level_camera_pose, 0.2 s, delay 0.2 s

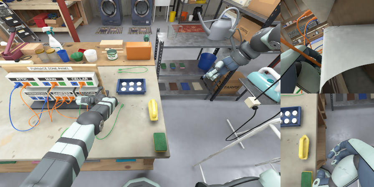R 269 326 374, -76 57 -31, 28 72 64, 20, tips 14 17 91, 14 62 92, 5 37 62, -8 34 55. L -386 611 473, -45 79 41, 89 42 18, 0, tips 12 -30 89, 16 -48 92, 5 -38 53, -8 -36 47. Base. Head -8 49. Camera 677, 0 75 66, 100 0 0
R567582344424557469528572564020t500500500i500500500m500500500r500500500 L404653368455579541589542518000t500500500i500500500m500500500r500500500 B500500500 E500500

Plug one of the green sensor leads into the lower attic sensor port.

Rr500500501 L404653370455579542589542517000t505483490i504519487
